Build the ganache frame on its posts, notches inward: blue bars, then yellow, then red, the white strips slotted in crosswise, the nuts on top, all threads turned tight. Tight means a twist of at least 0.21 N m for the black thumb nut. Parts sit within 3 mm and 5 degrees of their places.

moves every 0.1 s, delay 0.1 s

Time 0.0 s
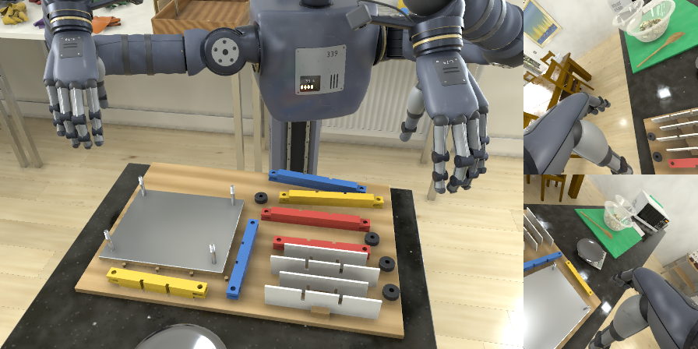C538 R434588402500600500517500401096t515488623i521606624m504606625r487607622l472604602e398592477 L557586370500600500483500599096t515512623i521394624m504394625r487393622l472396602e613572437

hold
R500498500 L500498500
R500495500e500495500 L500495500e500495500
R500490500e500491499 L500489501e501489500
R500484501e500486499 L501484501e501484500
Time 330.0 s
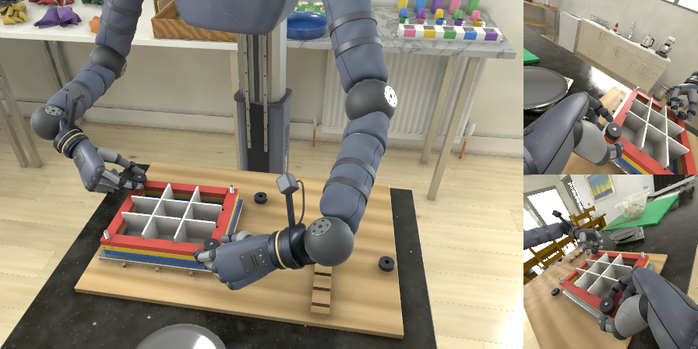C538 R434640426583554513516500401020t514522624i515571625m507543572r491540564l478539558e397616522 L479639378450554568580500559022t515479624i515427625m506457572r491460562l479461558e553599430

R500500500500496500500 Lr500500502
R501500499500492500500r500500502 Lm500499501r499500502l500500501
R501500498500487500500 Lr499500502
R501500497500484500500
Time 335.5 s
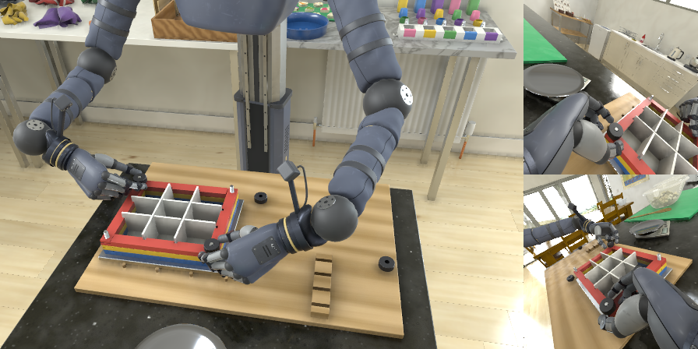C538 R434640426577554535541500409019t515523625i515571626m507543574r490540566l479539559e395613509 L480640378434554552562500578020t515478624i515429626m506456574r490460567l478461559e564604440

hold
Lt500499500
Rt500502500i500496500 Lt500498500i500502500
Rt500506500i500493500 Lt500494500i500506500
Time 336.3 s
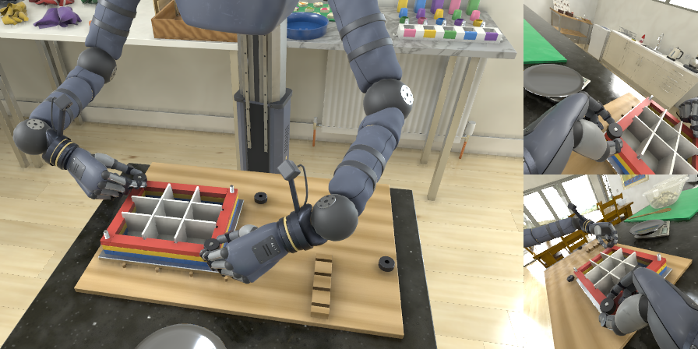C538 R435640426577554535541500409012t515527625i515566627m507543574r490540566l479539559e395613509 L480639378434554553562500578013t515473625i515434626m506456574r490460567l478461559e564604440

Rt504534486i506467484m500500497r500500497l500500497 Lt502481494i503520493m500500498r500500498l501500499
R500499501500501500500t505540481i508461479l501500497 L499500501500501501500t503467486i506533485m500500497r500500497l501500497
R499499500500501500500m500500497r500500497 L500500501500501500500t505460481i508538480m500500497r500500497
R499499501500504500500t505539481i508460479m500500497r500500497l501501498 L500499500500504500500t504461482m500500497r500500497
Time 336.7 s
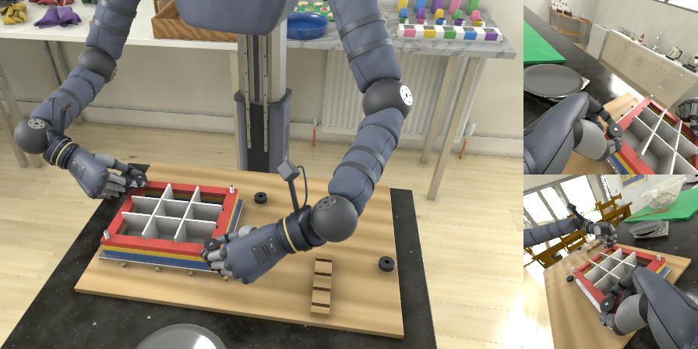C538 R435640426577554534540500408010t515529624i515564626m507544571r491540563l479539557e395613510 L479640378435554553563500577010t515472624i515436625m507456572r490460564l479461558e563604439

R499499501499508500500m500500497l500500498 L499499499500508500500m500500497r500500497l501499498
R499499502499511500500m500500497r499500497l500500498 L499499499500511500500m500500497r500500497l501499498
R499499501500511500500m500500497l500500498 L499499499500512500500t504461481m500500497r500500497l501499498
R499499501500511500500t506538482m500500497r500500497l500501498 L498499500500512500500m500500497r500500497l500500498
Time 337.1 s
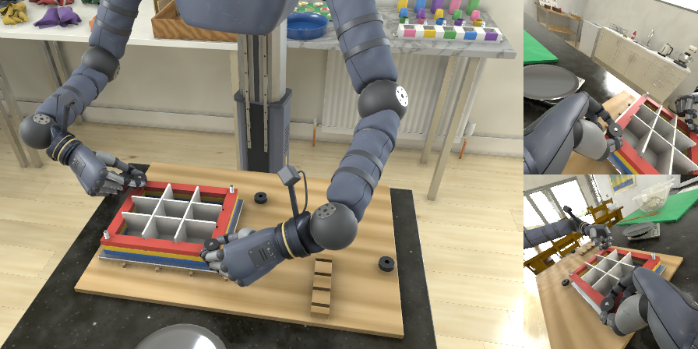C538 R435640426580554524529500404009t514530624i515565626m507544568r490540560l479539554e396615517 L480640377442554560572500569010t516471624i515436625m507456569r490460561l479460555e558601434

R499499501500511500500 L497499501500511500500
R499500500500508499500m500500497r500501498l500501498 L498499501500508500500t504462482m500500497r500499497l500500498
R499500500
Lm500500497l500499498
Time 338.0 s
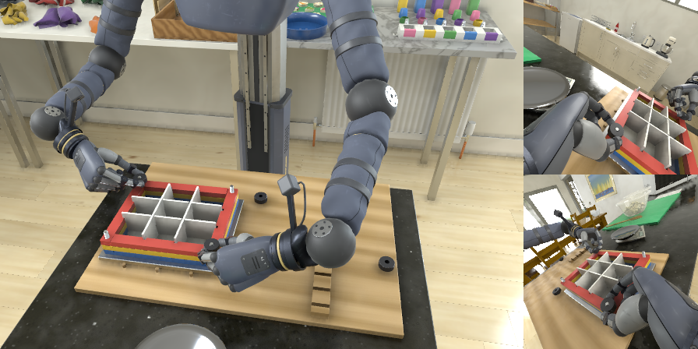C538 R434639426583554515517500401011t512529624i516565626m507544563r490541557l478541551e397616522 L480639377450554567580500560011t515472624i515435625m507455563r490458557l478459551e553598429

Rt500498500i499503500 Lt500502500i500497500
Rt500497500i500504500 L499500502t500503500i500497500
Rt501493500i500507499m500500503r500500502l501500502 Lt500508500i500493500m500501504r500500502l501500502
Rt502493500i500505499m500500506r500500504l501498503 Lt500506500i500495500m500500506r500500504l500500503
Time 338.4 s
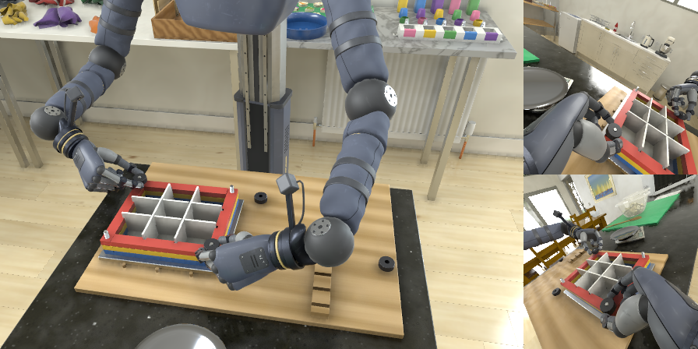C538 R434639426583554514517500401017t512525624i515570626m507543564r490540558l478540552e397616522 L479639378450554568581500559018t515476624i515430625m507456565r490459558l478460552e553599429

Rt502496500i500502499m499500506r500499504l501499505 Lt500503500i500498500m500500506r500501504
Rt502500500m499500506r499501504 Lm499500506r500500506l500501505
Rm499500505r500501503l500499503
Rm500500502r500501503l500500502 Ll501500504
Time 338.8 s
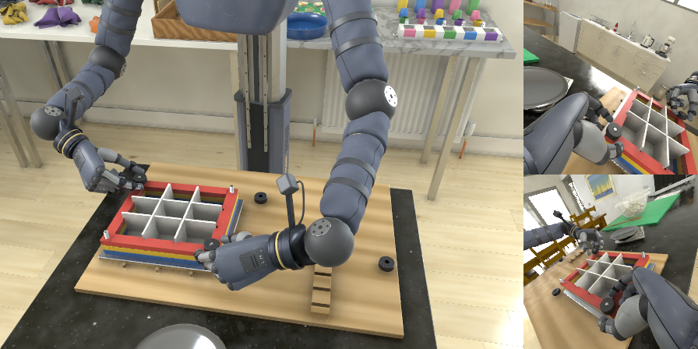C538 R434639426583554514516500401022t514521624i515573625m506543572r490540563l479539557e397616522 L479639378450554568580500559022t515479624i515428625m506457573r491460564l478461558e553599429

Rm500500502r500500502l500500502 Lm500500502
Rr500500502
Lr500500501
hold
R500497500 L500497500
R500493500500500501500 L500494500
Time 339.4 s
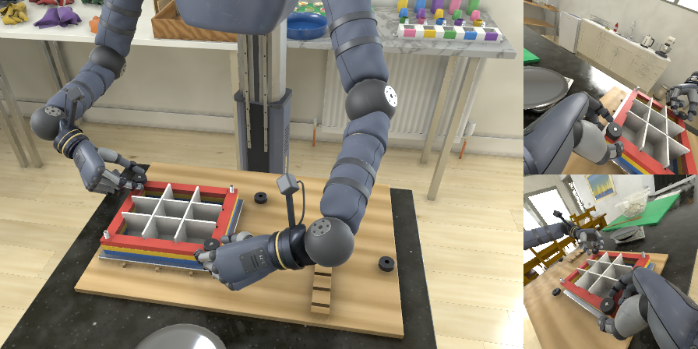C538 R434639426583554514517500401021t514521624i515573625m506543574r490541566l479539559e397616522 L479639378450554568580500559022t515479624i515428625m506457574r491460566l479461560e553599429

R500487500499498505500 L500488500496500497500
R501482500497495511500 L500483501492501494500
R503478499495490519500 L499478502485503489500
R504476499492486527500 L498476503477504484500
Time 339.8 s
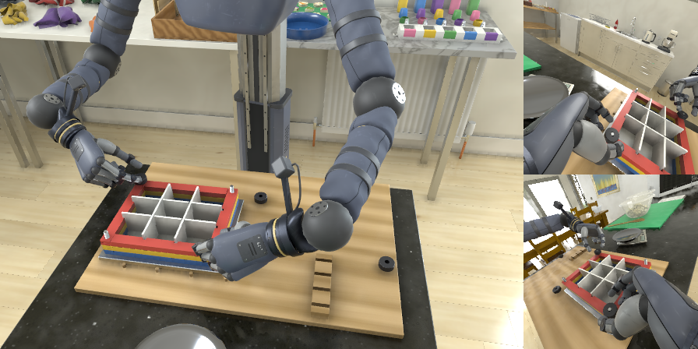C538 R435633426572567518524500403021t514521624i515573625m506543574r490541566l479539559e392613519 L479633378457566561582500558022t515479624i515428625m506457574r491460566l479461560e559597430

R505476500488484534500 L497476503470505480500
R506479501485482537500 L496478504466506478500
R506481502483483534500 L496481505467506479500
R504484502483484530500 L496484506471505482500
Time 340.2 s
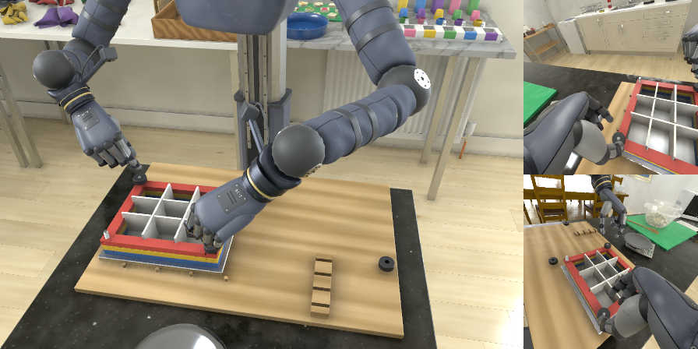C538 R435625426525596513548499412021t514521624i515573625m506543574r490541566l479539559e384606510 L479625378485596524586500551022t515479624i515428625m506457574r491460566l479461560e568590428

R503489502486488522500 L497488504478504487500
R502493501491492514500 L498492502485503491500
R501497501495496507500 L500497501492502495500
R501499500498498503500
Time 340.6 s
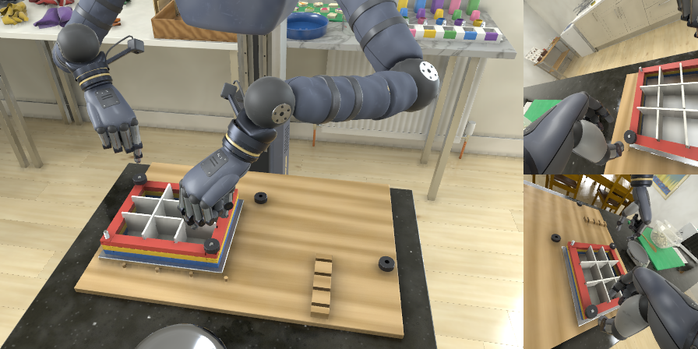C538 R435621426500600500559500419021t514521624i515573625m506543574r490541566l479539559e382604507 L479621378500600500588500547022t515479624i515428625m506457574r491460566l479461560e569588427

hold
L500500500500500500500
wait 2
Lt500501501i500497501m500500502
Lt500510501i501488501m499498515
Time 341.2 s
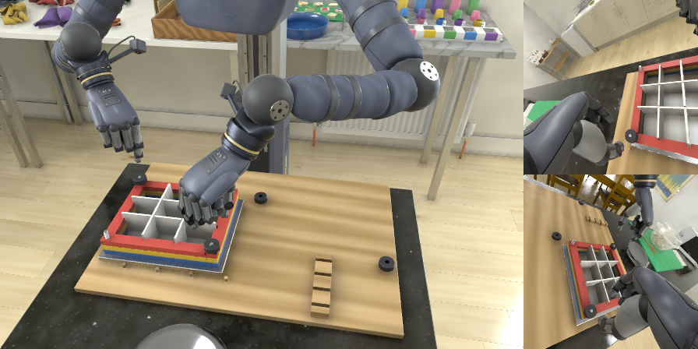C538 R435622426500600500559500420021t514521624i515573625m506543574r490541566l479539559e382604507 L479621378500600500588500547022t515479625i515427626m506457575r491460566l479461560e569588427

Lt500522501i503478501m498480539
Lt500528499i507473499m499457547
Lt500524497i505482498m499447534
Li506489497m502455513
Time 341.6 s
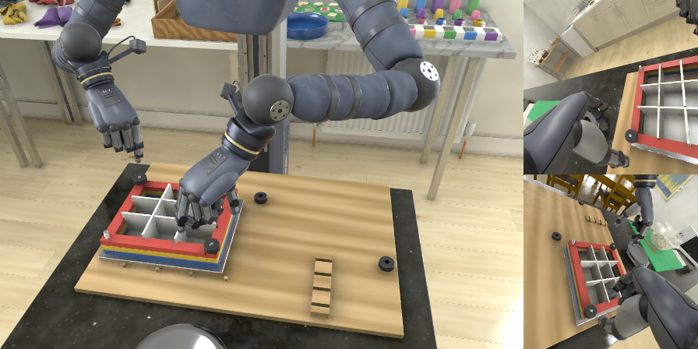C538 R435622426500600500559500420021t514521624i515573625m506543574r490541566l479539559e382604507 L479621378500600500588500547082t515506625i521399626m504420624r491460566l479461560e569588427

Lm502474501
hold
hold
Ri500501501
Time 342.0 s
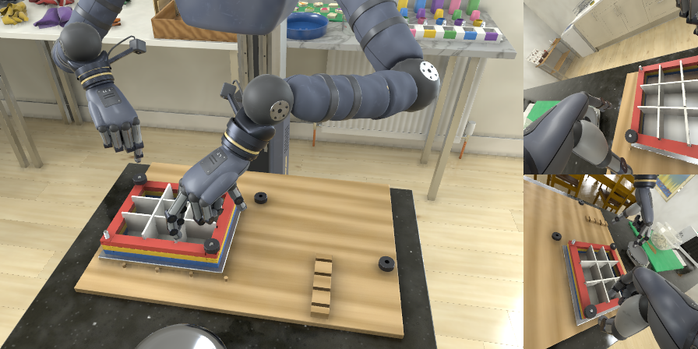C538 R435622426500600500559500420021t514521624i515573625m506543574r490541566l479539559e382604507 L479621378500600500588500547096t515512623i524399626m506394625r491460566l479461560e569588427

Rt500494502i501507502m500501508
Rt500483502i501518502m499508529
Rt501473500i504525499m498535546
Rt501473497i506524497m499556541
Rm501552523
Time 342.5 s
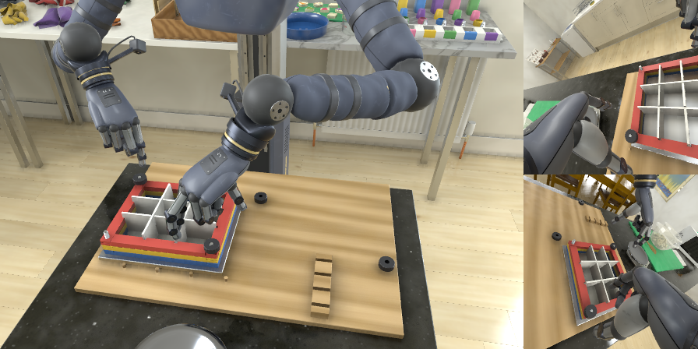C538 R435622426500600500559500420074t515497625i519598626m505573620r490541566l479539559e382604507 L479621378500600500588500547096t515512623i524399626m506394625r491460566l479461560e569588427

Ri505508499m502532505
Rm502514499
hold
Rm500502500
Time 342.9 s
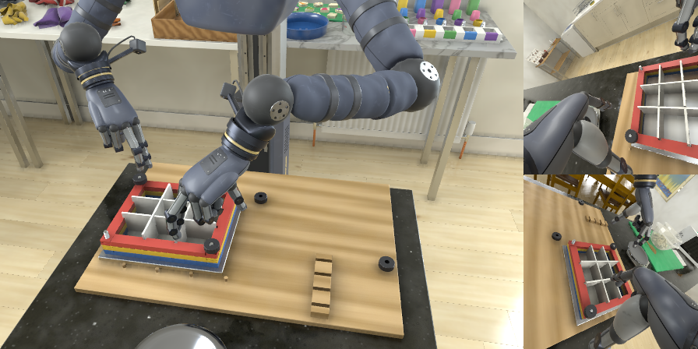C538 R435622426500600500559500420096t515488623i524605625m507606625r490541566l479539559e382604507 L479621378500600500588500547096t515512623i524399626m506394625r491460566l479461560e569588427

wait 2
B500500505
B500500518
L501500500 B500500537
B500500553
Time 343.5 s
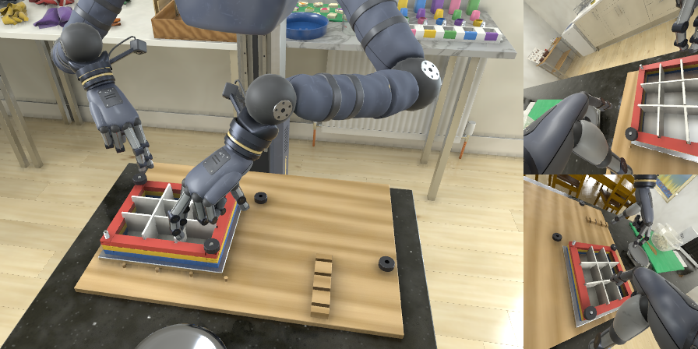C538 R438622425500600500562500422096t515488623i524605625m506606625r490541566l479539559e383604502 L483621378500600500587500550096t515512623i524399626m506394625r491460566l479461560e574588431

R503499500 B500500560
L503500500 B500500558
B500500548
L498499501 B500500532
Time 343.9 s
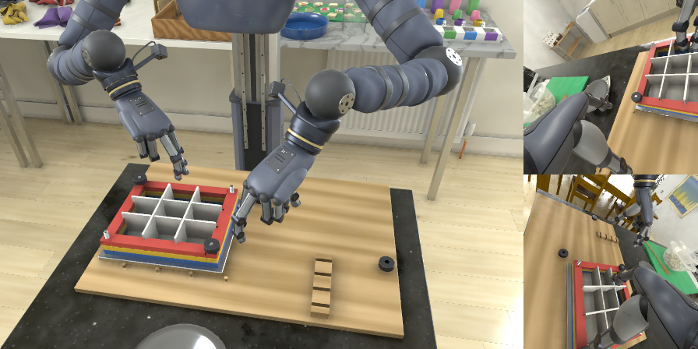C538 R457621417500600500574500433096t515488623i524605625m506606625r490541566l479539559e388604484 L510622379500600500577500564096t515512623i524399626m506394625r491460566l479461560e589588446

B500500513
R497500500 L496500500
hold
hold
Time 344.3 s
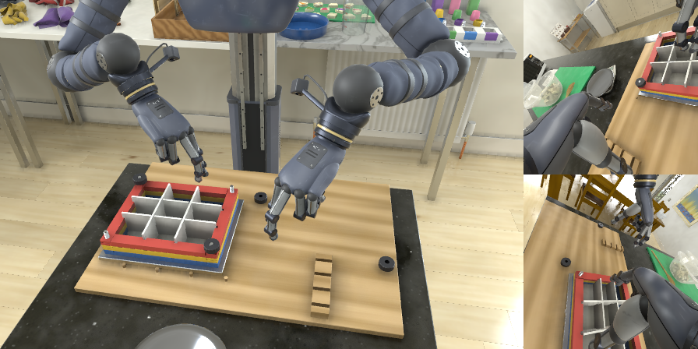C538 R460621416500600500577500436096t515488623i524605625m506606625r490541566l479539559e389604481 L514621380500600500574500567096t515512623i524399626m506394625r491460566l479461560e590588448

hold
hold
hold
hold
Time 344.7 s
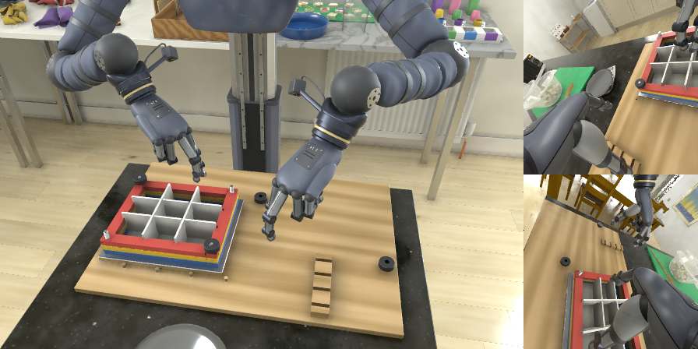C538 R460621416500600500577500436096t515488623i524605625m506606625r490541566l479539559e389604482 L514621380500600500574500567096t515512623i524399626m506394625r491460566l479461560e590588448

hold
hold
hold
hold
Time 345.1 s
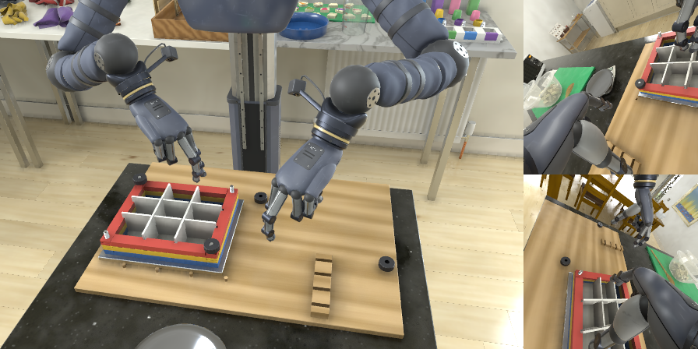C538 R460621416500600500577500436096t515488623i524605625m506606625r490541566l479539559e389604482 L514621380500600500575500567096t515512623i524399626m506394625r491460566l479461560e590588448

hold
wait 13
R501500500t500502501i500499501 L501500500t500497501i500498499m500501500
R508503502500503500500t500515502i500490501m500491500 L506502500500503500500t500486501i500506499m500509500
R517508504500507500500t500517502i500489501m500488500 L513505500500506500500t500484501i500509499m500512500
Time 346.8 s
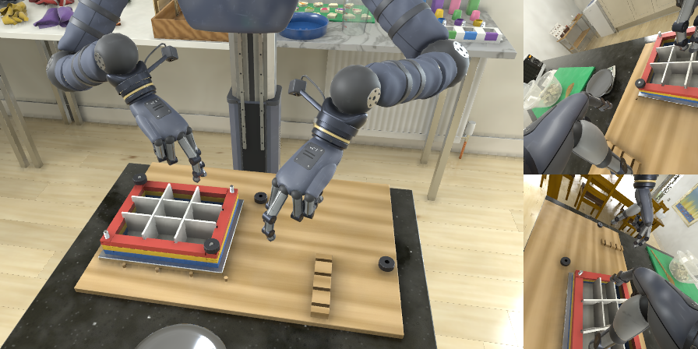C538 R460622416500600500577500436096t515489623i524604625m506606625r490541566l479539559e390604482 L515621380500600500575500566096t515511623i523400626m506394625r491460566l479461560e591587448

R532515507500512500500t500513500i500488500m500489500 L525510499500511500500t500487500i500508499m500512500
R546520509500517500500t500508500i500490500m500488500 L536515499500516500500t500489500i500510500m500512500
R557525512500521500500t500510500i500490500m500488500 L547520498500522500500t500487500i500513500m500512500
R562528513500523500500t500513500i500489500m500488500 L554522498500525501500t500486500i500512500m500512500
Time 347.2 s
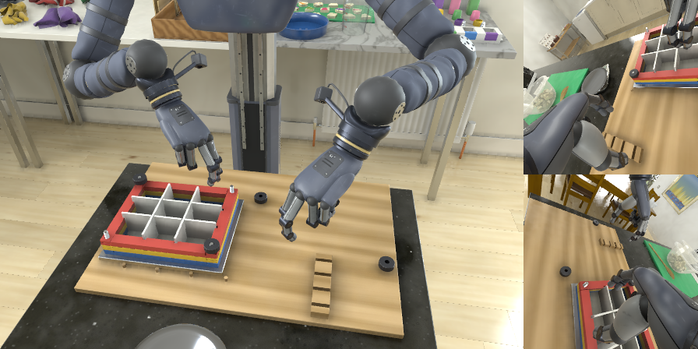C538 R475629419500600500562500422068t515506625i524588626m506590626r490541566l479539559e406613483 L526627379501600500586499551067t515493624i523412626m506410625r491460566l479461560e597585452

R556527512499520500500i500489500m500488500 L556524498500526501500t500488500i500511500m500512500
R544523509499516500500t500509500i500489500m500488500 L552524498500525500500t500491500i500510500m500512500
R527518506499511500500t500501499i500498499m500498499 L542521499500521500500t500498500i500505500m500505500
R513512503500506500500t501515497i499492499m500493498r500500498l500500499 L531517499500517499500t500498500i500504500m500505500
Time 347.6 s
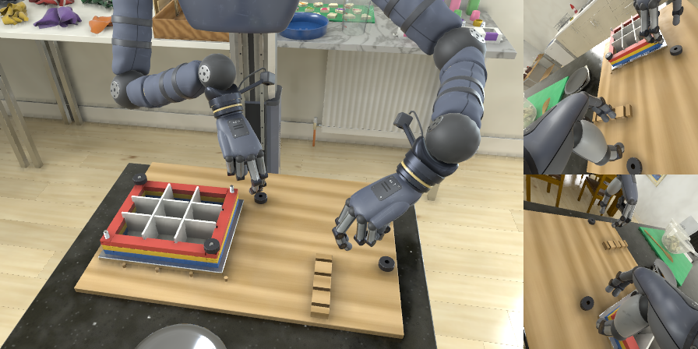C538 R498640423500600500539500408041t515519625i524575626m506575626r490541566l479539559e426620488 L549637378499600500599501517038t515479624i523427626m506425625r491460566l479461560e598583452

R504506501t500503500i500496500m500496500r500499500l500500501 L518513499499511499500t501498499i500502499
L509508499499505499500t501486497i500508498m500507498r499500498l500500498
Rt500504500i500497500m500497500r500500501l501500500 L504504500500502499500t500497500i500502500m500502500r499500500l500501500
Rt500499500i501500500m500499500l501500500 Lt501489498i500506500m500506499r500500498l500500498
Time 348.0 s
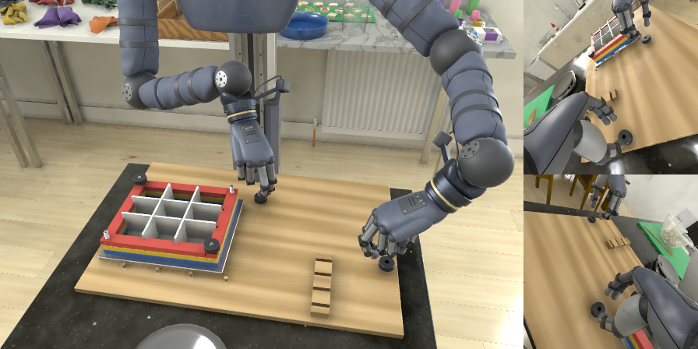C538 R500642424500600500536500407032t515523624i523570625m506571625r490540566l478539560e427620488 L557642377500600500600500504025t515472623i523432624m506431624r490460565l479460559e596584451

Ri500501500 L500500501500500500500t500507501i500497501m500498501r500500501l500500501
Rm500501500 Lt500506501
Rm500501500 L499500500
R500503500 L500503500i500498500
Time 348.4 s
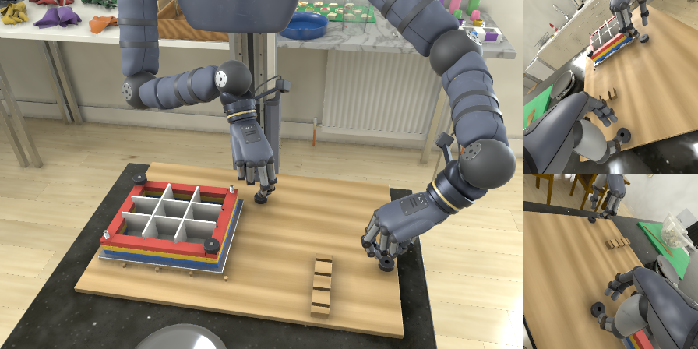C538 R500642424500600500536500407032t515524624i523571625m506570625r490540566l479539560e427620488 L557642378500600500600500503030t515475624i523431625m506430625r490460566l479461559e596584451

R500507500 L500506500
R499511500 L501511500
R499514500 L501514500
R499515500 L500515501
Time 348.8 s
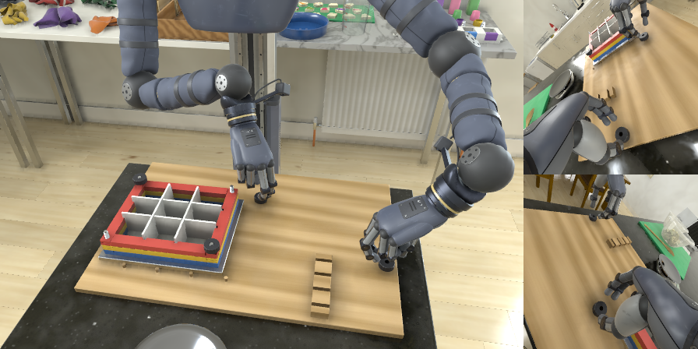C538 R499645424500600500536500407032t515523624i523571625m506571625r490540566l479539560e426620490 L557645377500600500600500503032t515477624i523429625m506429625r490460566l479461560e595585451

R500514500 L500513501
R500509501 L500509500
R500505501 L500505500
R500502500 L500502500
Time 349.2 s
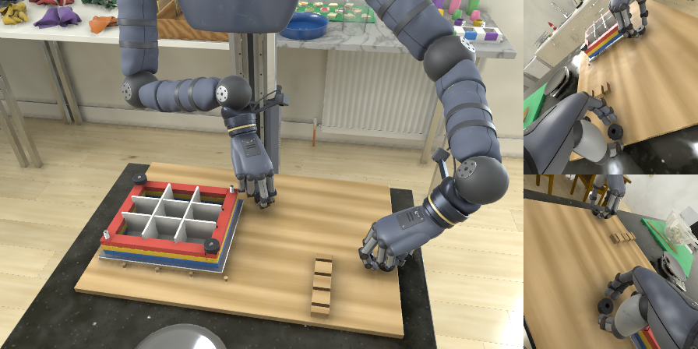C538 R499650424500600500536500407032t515523624i523571625m506571625r490540566l479539560e426621491 L557650378500600500600500503032t515477624i523429625m506429625r490460566l479461560e593587450

hold
hold
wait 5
Rt500504500i500495500m500496500 Lt500495500i500504500m500505500
hold
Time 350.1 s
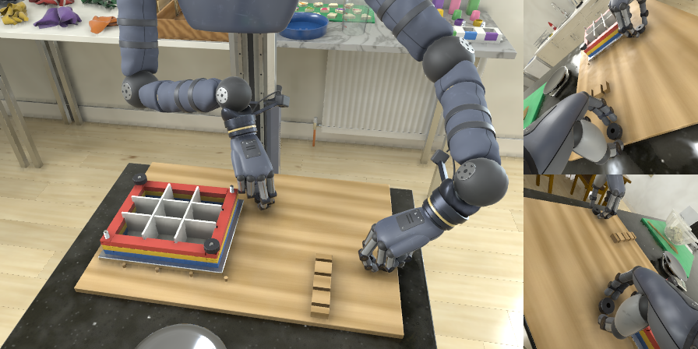C538 R499651424500600500536500407031t515524624i523570625m506570625r490540566l479539560e426621491 L557650378500600500600500503031t515476624i523430625m506430625r490460566l479461560e593587450

Rt500504500i500495500m500496500 Lt500495500i500504500m500505500
Rt500503500i500495500m500496500 Lt500496500i500504500m500505500
Rt500503500i500495500m500496500 Lt500501500i500504500m500501500
Rt500499500i500500499m500496500 Li500504500
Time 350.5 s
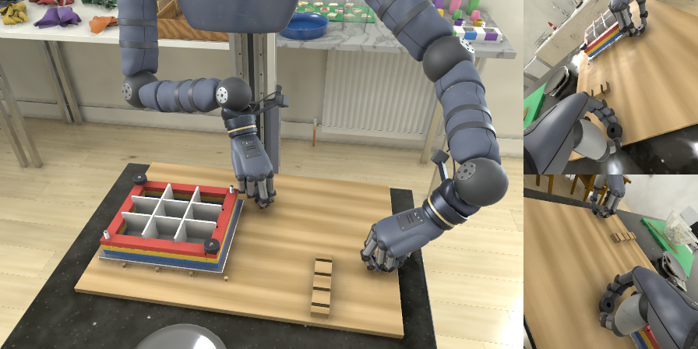C538 R499651424500600500536500407023t515527624i524565626m506565625r490540566l479539560e426621491 L557650378500600500600500503023t515473625i524435625m506435626r490460566l479461560e593587450

Ri500501499m500495500 Lt500493499i500501500m500503499
Rt500507498i500495499m500498499 Lt501481495i499505498m500508497r500500497l500500498
Rt501519495i499490498m500495497r500500498l500500498 Lt502477493i499507497m500510496l501500497
Rt501519495i499490498m500495497r500500497l500500497 Lt502480493i499509497r500500497
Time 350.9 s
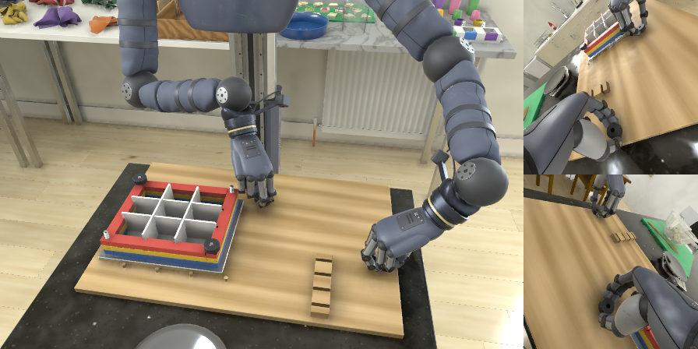C538 R499651424500600500536500407021t515527624i524563625m506563625r490540565l479539559e426621491 L557650378500600500600500503020t515470624i524435625m507435625r490460564l479461558e593587450

Rt502519495i498490497m499493497 Lt502480494i499510497m499511496r500500497l501499497
Rt502519495i498489497m499492497r500500497l501500497 L500499500m499512496r500500497
Rt502519494r500500497 Lt502480493i498511497m499512495l500500498
Rt502520494m500491497l501501498 Lt502479493r500500497l500500498
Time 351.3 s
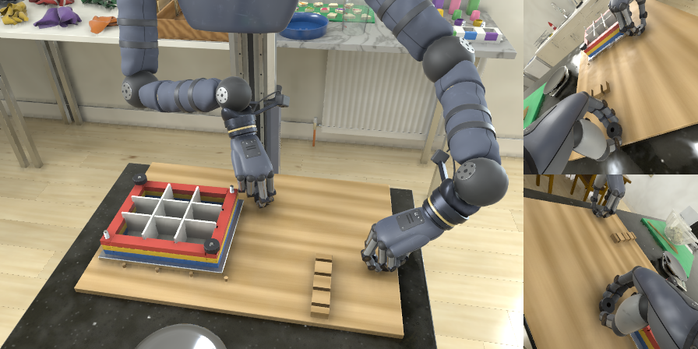C538 R499651424500600500536500407019t515529624i524563626m506563625r491540561l479539556e426621491 L557650378500600500600500503019t515470624i524436625m506436625r490460561l479460555e593587450

Ri498488496r499500497l500500498 L500500500t503478492l500500498
Rt502521493m500491496l500500498 Lm500512495r500499497l500499498
R500499500r500501497l500500498 L500499500t503477492i498511497l500499498
R500496500t503522493r500501498l500501498 L500496500i498512496r500499498
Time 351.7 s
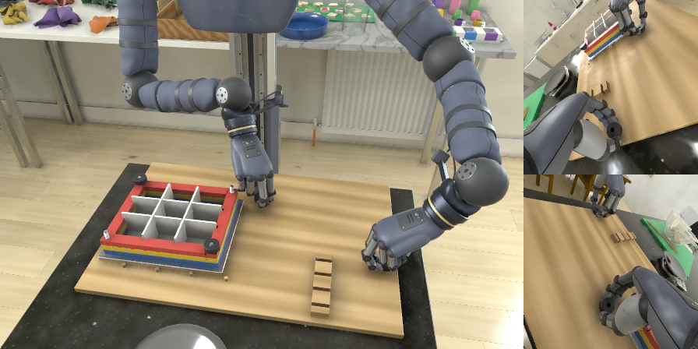C538 R499651424500600500536500407019t515529624i524563625m506563625r490540559l479540553e426621491 L557650378500600500600500503019t516470624i524436625m506436625r490459558l478459552e593587450

R500489500i498487495m500491496 L497491502500498500500t502476492r500499499
R500482500 L492487504500494500500t502475491m499513495l500499499
R498474500500499501500t502523492i498487496r500501499l500501499 L483485510500488500500i498512496r500499499
R496467499500498501500t503524492m500491496 L471484517500480500500t502474490r499499499
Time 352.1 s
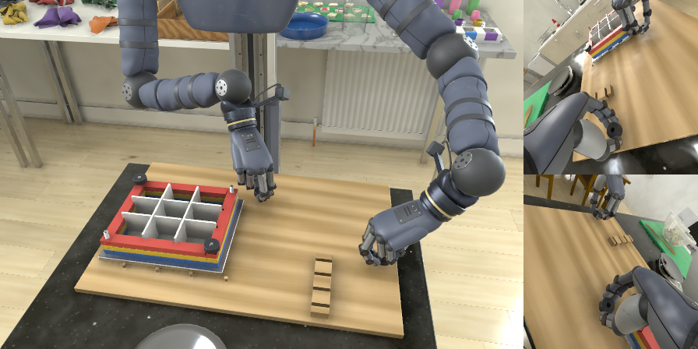C538 R499643423500600500536500407019t515528624i524563625m506563625r490541557l479541552e427620489 L554645379500600500599500512019t516470624i524436625m506436625r490458557l478458551e597586454

R491468496500494500500t503524491l500501499 L462485522500474500500i498513496m499513494r499499499
R483475491500487500500t503525491i497486495m500490496r499501499 L456488524500471500500t503473490m499514494
R475481487500483500500 L454490525500470500500r500499500
R468488483501477500500r499501499 L452491525500469501500e499512514
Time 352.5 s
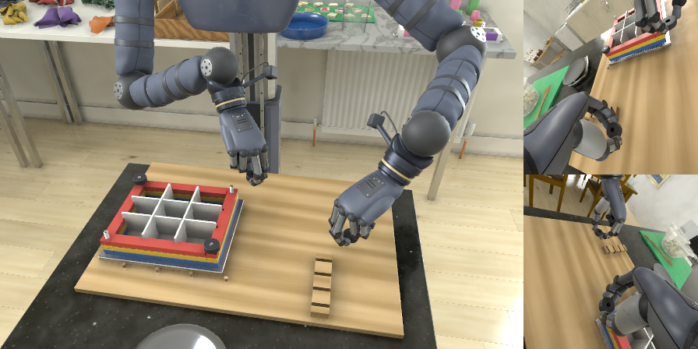C538 R493632420499600500551500414019t515529624i524563626m507563625r490542556l478542551e420617482 L537640390501600500586499551019t516470624i524436625m505437625r490457556l478458551e604586464

R461494480501472500500t503525491i498485495 L453491525500469501500e489522511
R454498476500467500500t503527490i498484494m499489495r500501500 L451491526500468501500e476532507
R448500472500462500500 L447490528500464500500e459543503
R442500469501458500500 L443489529500460500500e439550501
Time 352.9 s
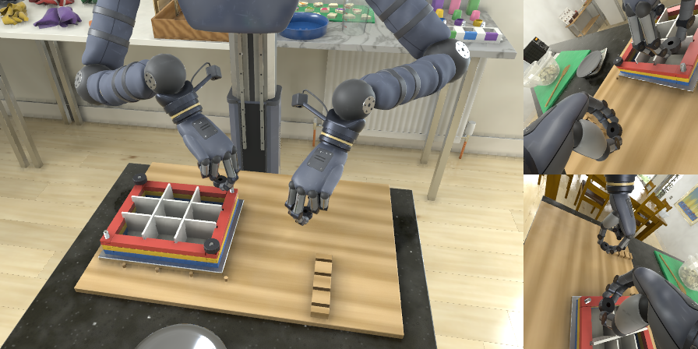C538 R474631411498600500585502447019t515529624i525563625m506563625r490543556l478542551e400606474 L516636401500600500553500585018t516470624i524436625m505437625r490457556l478458551e594599467

R438500467501456499500 L442488530500459500500
R439500467500456499500 L444489529500461500500
R442500469500457499500 L452493526500466499500
R446500471500459499500 L462496521501473499500
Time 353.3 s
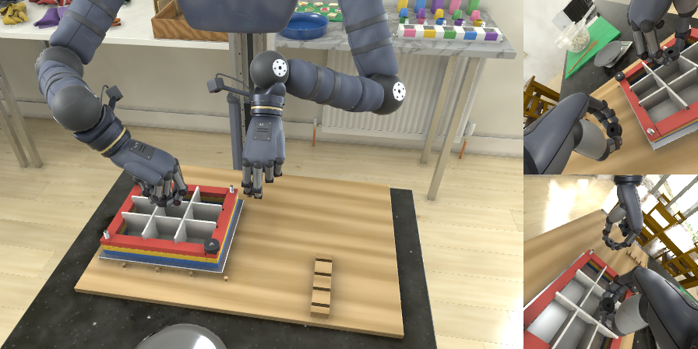C538 R448631397499600500600501508018t515529624i525562625m506563624r490543556l478542551e393591462 L493632414499600500500501600018t516470624i524436625m505437625r490457556l478458551e562616468

R453502474500463500500 L474500515501482499500
R462504478500470500500 L484503509500489499500
R474505485500479501500 L493504504t502473490i497514495
R484506492500487501500 L498504502
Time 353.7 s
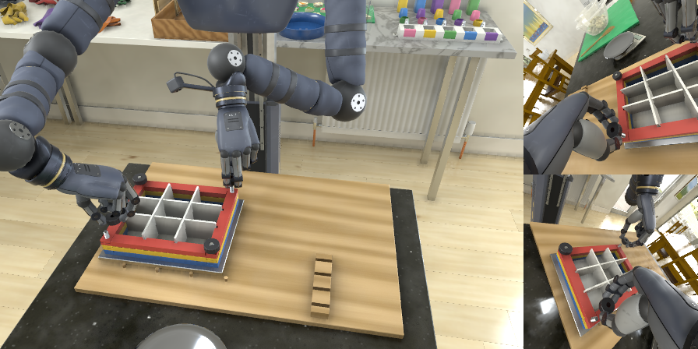C538 R431631388501600500587499549018t515529624i525562625m506563624r490543556l478542551e400579449 L485632418500600500481500598019t516470624i524436625m505437625r490457556l478458551e548619469

R493506497500493501500 L500502501501500500500
R498504500
R500502500500500501500 L500500500500500500500
R500501500 L500500500
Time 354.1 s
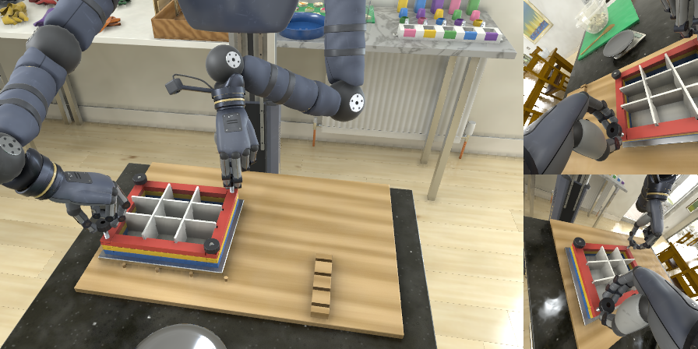C538 R429633387500600500584500555018t515529624i525562625m506563624r490543556l478542551e402577447 L485633418500600500481500598019t515470624i523436625m505437625r490457556l478458551e548619470

hold
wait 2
R500501500 L501501501
R500502500 L502502501
R500504500 L501505501e505500500
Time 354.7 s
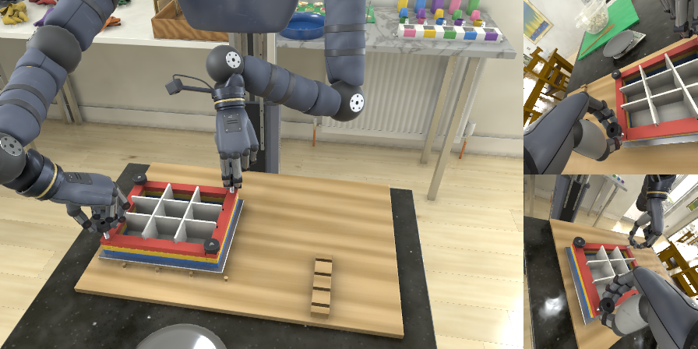C538 R429634387500600500584500554018t515529624i525562625m506563624r490543556l478542551e403577447 L485633418500600500481500598019t515470624i523436625m505437625r490457556l478458551e549619470

R500507500 L500507500
R500509500 L500508500
R500509500 L500509500t501473490m501514494
Rt504527490i496484494m500490496
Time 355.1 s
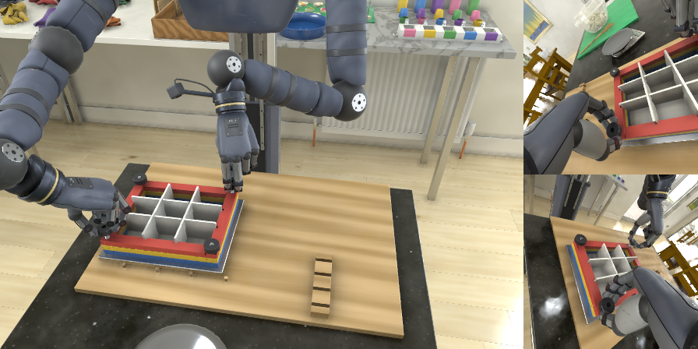C538 R429637387500600500584500554018t515529624i525562625m506563624r490543556l478542551e404578446 L485636418500600500481500598019t515470624i523436625m505437625r490457556l478458551e550619471

hold
R500501500
hold
R500501500500502500500 L500500500500502500500
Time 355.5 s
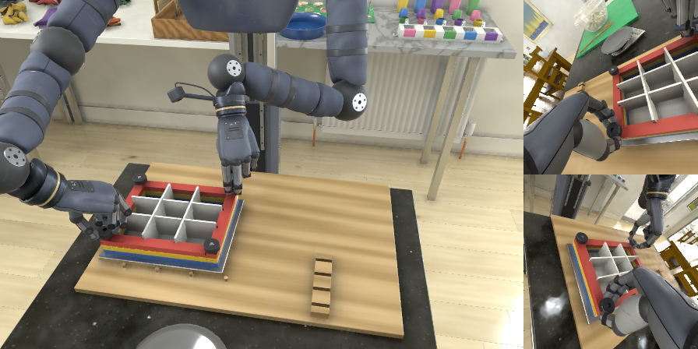C538 R429637387500600500584500554019t515529624i523563625m506563625r490543556l478542551e404578446 L485637418500600500481500598019t515470624i523436625m507437625r490457556l478458551e550619471

R500501500500511500500 L500500500500511500500
R500501500499523500500 L500500500500523500500
R500501500499539500500 L500501500500536500500
R500501500500551500500 L500501500500547500500e550481484
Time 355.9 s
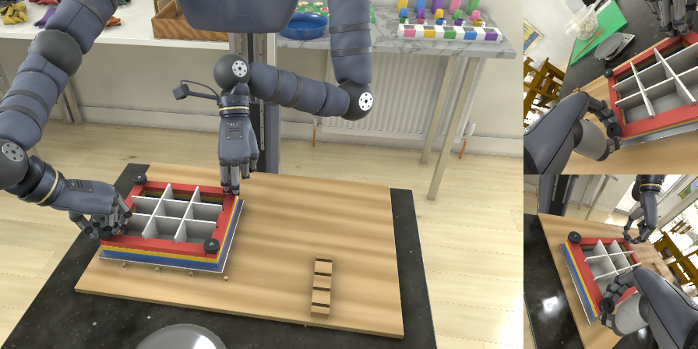C538 R429637387500600500594500534019t515529624i523563625m506563624r490543556l478542551e396584454 L485637418500600500504500600019t515470624i523436625m507436625r490457556l478458551e560617469

R500501500500557499500 L500500500500551501500
R500501500500558499500 L500501500501552501500
R500500500500556499500 L500501500501550501500
R500500500499554499500e495524536 L500501500501549500500
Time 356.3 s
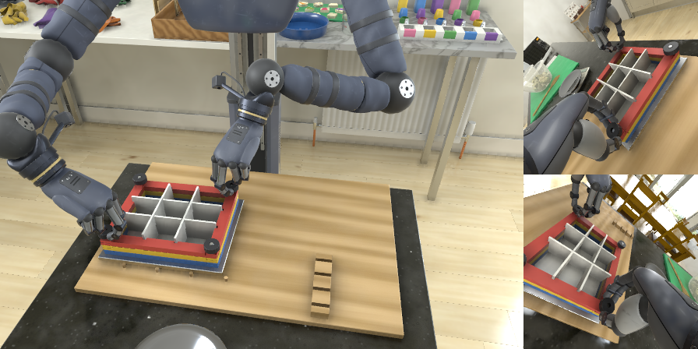C538 R429637387499600500589501455019t515529624i523563625m506563625r490543556l478542551e385594472 L485637418500600500571500570019t514470624i523436625m507436625r490457556l478458551e578605459

R500500500499553500500 L500501500500548500500
R500500500500553500500e514525521 L500501500500547501500
R500500500500554500500 L500501500501548501500
R500500500500556500500 L500501500501550500500
